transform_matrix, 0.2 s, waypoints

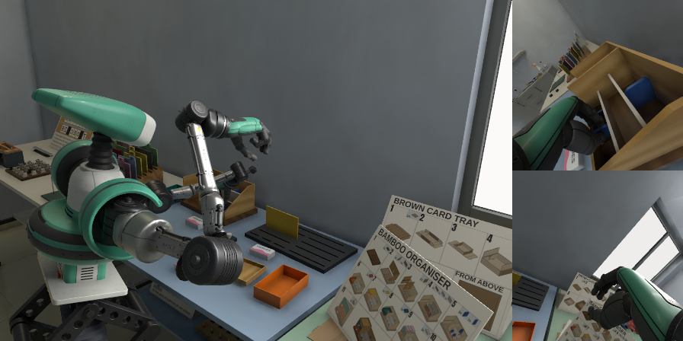R 399 -268 1255, 50 0 -87, 87 1 50, 18, tips 15 30 124, 24 63 125, 7 63 125, -10 41 66, -21 39 59. L 610 361 826, -2 12 -99, 28 -95 -12, 1, tips 15 -37 124, 24 -53 125, 6 -54 125, -10 -43 56, -22 -42 51. Base. Camera -198 -1226 1605, 50 80 -33, 85 -52 1
right matrix: -0.005 0.866 0.500 0.399 1.000 0.006 -0.001 -0.268 -0.003 0.500 -0.866 1.255; gripper: 0.018; thumb: 0.015 0.030 0.124; index: 0.024 0.063 0.125; middle: 0.007 0.063 0.125; ring: -0.010 0.041 0.066; little: -0.021 0.039 0.059
left matrix: 0.961 0.278 -0.015 0.610 0.278 -0.954 0.116 0.361 0.018 -0.115 -0.993 0.826; gripper: 0.001; thumb: 0.015 -0.037 0.124; index: 0.024 -0.053 0.125; middle: 0.006 -0.054 0.125; ring: -0.010 -0.043 0.056; little: -0.022 -0.042 0.051
base: 0.000 0.000 0.000

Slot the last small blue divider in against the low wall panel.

right thumb: 0.015 0.031 0.124
left matrix: 0.961 0.277 -0.014 0.610 0.277 -0.954 0.116 0.361 0.018 -0.115 -0.993 0.822; gripper: 0.000; thumb: 0.018 -0.051 0.119; index: 0.022 -0.046 0.123; middle: 0.006 -0.048 0.122; ring: -0.011 -0.043 0.055; little: -0.021 -0.041 0.051
